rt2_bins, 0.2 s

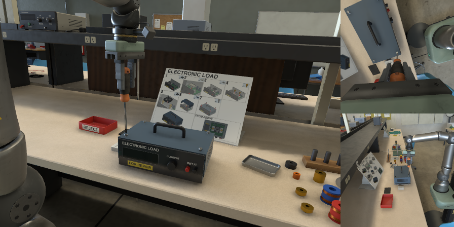R 386 -47 265, 0 0 -100, -97 25 0, 31. Base. Camera -194 -362 388, 91 28 -30, 31 -95 6

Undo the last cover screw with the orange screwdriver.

0 128 129 128 128 128 36 205 128 128 128
